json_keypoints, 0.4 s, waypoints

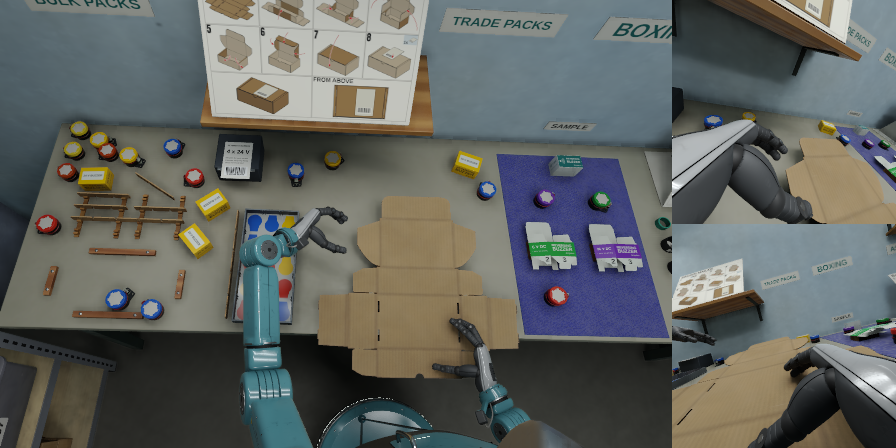R 341 -77 13, 46 77 -44, 89 -36 28, 96, tips 16 -12 123, 22 106 124, 4 106 125. L 574 193 135, -7 -86 -51, -99 -1 14, 70, tips 15 -4 125, 21 -89 125, 4 -89 125. Base. Camera 178 244 1095, 40 -4 -92, 2 -100 5
{"right": {"points": [286.1, -169.8, 66.2, 289.6, -56.3, -3.5, 392.5, -98.4, 29.4], "thumb": [16.3, -12.5, 122.8], "index": [21.5, 105.5, 123.9], "middle": [4.2, 106.2, 125.0]}, "left": {"points": [582.3, 296.3, 196.6, 529.7, 193.1, 141.8, 618.6, 193.8, 128.8], "thumb": [14.8, -4.4, 124.6], "index": [21.0, -89.1, 125.5], "middle": [4.2, -89.3, 125.2]}, "base": [0.0, 0.0, 0.000]}

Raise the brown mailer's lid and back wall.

{"right": {"points": [275.6, -170.1, 46.6, 292.0, -56.4, -20.9, 386.6, -97.8, 31.9], "thumb": [15.1, -12.0, 122.7], "middle": [3.9, 106.4, 124.7]}, "left": {"points": [592.8, 302.6, 192.6, 541.6, 194.5, 146.7, 630.5, 195.3, 133.6], "thumb": [15.0, -4.0, 124.5], "index": [21.0, -89.3, 125.5], "middle": [4.2, -89.5, 125.1]}}
